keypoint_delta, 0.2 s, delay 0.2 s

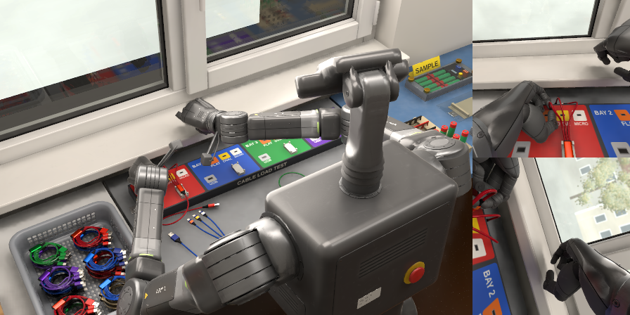R -111 1055 1315, -7 76 65, -86 -38 35, 5, tips 17 32 107, 18 62 108, 7 43 74, -10 40 66, -21 39 59. L -196 1121 1180, 32 83 46, 75 7 -66, 0, tips 18 -37 106, 19 -54 107, 6 -43 68, -10 -40 61, -21 -39 54. Base. Camera 1160, 0 67 75, 100 0 0

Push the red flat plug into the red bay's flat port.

R500500500496498502504502499t500500500i499500500m500500500r500500500l500500500 L499490502492508487494507490t504473480i505525479m500499496r500499497l500499498 B500500500
